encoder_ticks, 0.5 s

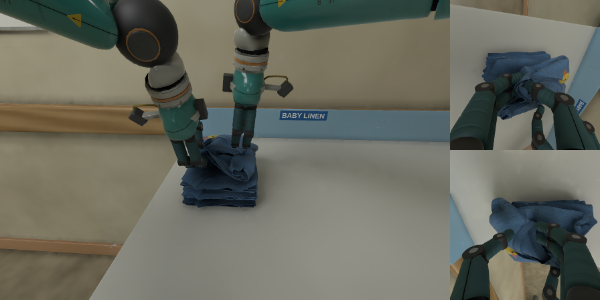R joints 88 25 -68 56 -108 76 52, 631 -34 916, 26 7 -96, -96 6 -26, 34, tips 0 -26 145, 12 25 146, -12 25 146. L joints 95 43 -95 92 -115 52 77, 575 53 895, 46 -16 -87, 88 -6 48, 0, tips 0 5 141, 12 -9 145, -12 -9 145. Torso joints 483. Base. Head 0 24. Camera 200 0 1073, 91 0 -41, 0 -100 0
3049,2328,1278,2685,824,2912,2642,34,0,-26,145,12,25,146,-12,25,146,3128,2533,968,3100,744,2635,2923,0,0,5,141,12,-9,145,-12,-9,145,483,0,0,2048,2049,2322

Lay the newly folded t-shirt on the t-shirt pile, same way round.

3071,2292,1292,2584,861,2936,2578,35,0,-26,145,12,25,146,-12,25,146,3128,2533,968,3100,744,2634,2923,0,0,-16,129,12,10,135,-12,10,135,483,0,0,2048,2049,2322
